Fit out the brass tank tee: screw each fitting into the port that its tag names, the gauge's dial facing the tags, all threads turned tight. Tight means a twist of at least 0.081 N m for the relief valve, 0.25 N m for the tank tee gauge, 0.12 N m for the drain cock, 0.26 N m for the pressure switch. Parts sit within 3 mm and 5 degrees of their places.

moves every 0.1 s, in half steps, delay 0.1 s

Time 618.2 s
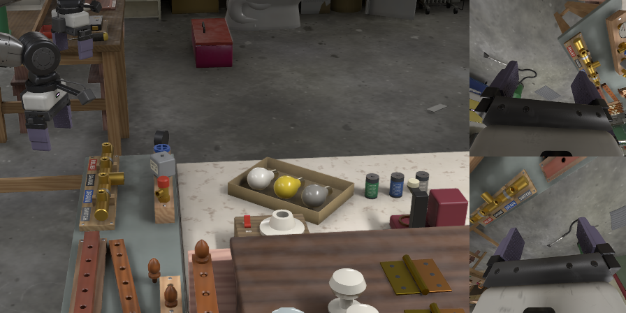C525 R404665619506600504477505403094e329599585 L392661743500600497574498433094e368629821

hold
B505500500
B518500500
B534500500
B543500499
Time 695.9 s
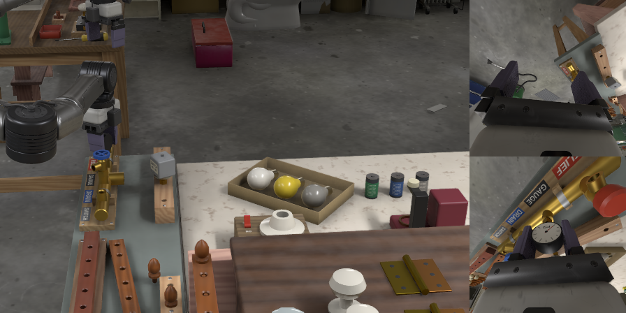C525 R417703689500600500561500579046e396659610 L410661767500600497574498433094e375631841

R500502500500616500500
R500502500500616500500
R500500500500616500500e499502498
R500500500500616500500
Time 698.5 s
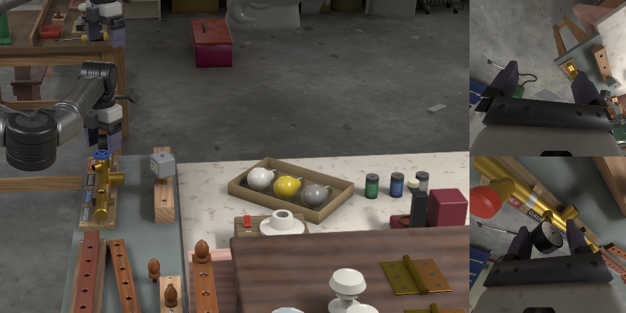C525 R417703689500600500589500455060e395662610 L410661767500600497574498433094e375631841

R500500500500384500500
R500500500500384500500e502486499
R500500500500384500500
R499500498500384500500
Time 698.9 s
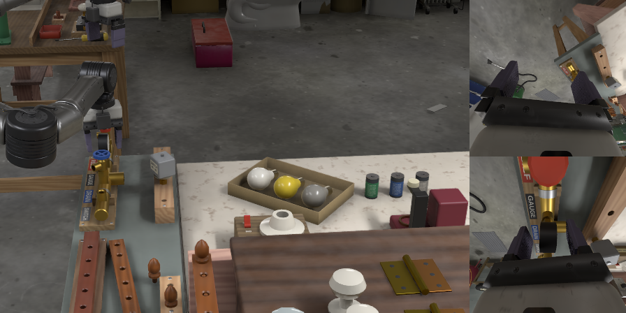C525 R417703689500600500587500549060e395659610 L410661767500600497574498433094e375631841

R500498500500384500500
R500498500500386500500
R500500500500404500500
R500502500498428501475
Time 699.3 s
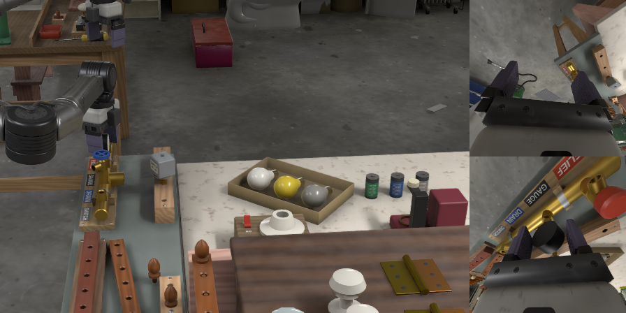C525 R417703689500600500521500598060e395658609 L410661767500600497574498433094e375631841

R500500500498458501500
R500500500500482500500
hold
hold
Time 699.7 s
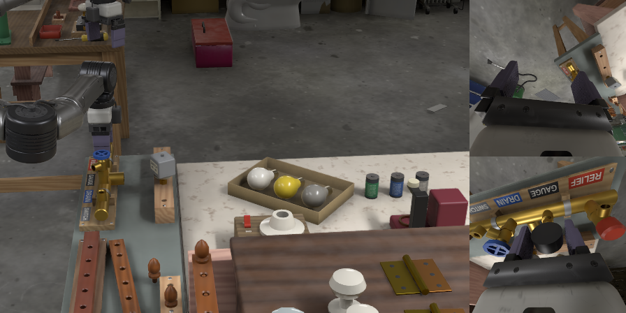C525 R417703689500600500494500600048e396658610 L410661767500600497574498433094e375631841

hold
hold
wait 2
R500500500500528500500e501496502
R500500500500560500500
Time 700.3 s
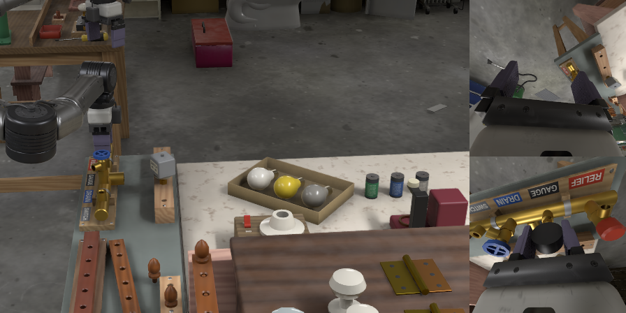C525 R417703689500600500497500600046e396658610 L410661767500600497574498433094e375631841

R500500500500586500500
R500500500500604500500
R500500500500614500500
R500500500500616500500e500504500
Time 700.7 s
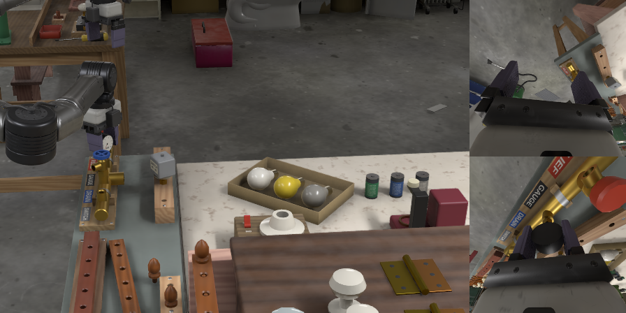C525 R417703689500600500569500573046e395659610 L410661767500600497574498433094e375631841

R500500500500616500500
R500500500500616500500
R500500500500616500500
R500500500500616500500
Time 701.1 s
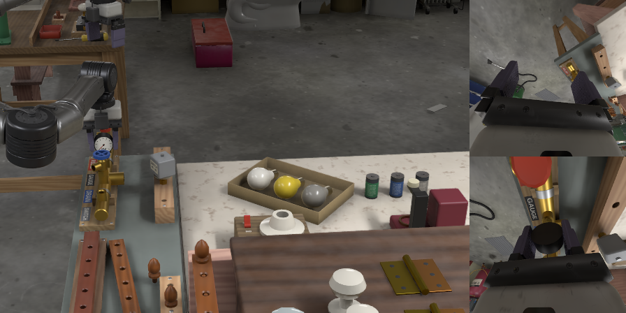C525 R417703689500600500600500494046e395661610 L410661767500600497574498433094e375631841

R500500500500616500500
R500500500500616500500e499504498
R500500500499618498500
R500500500499614498500
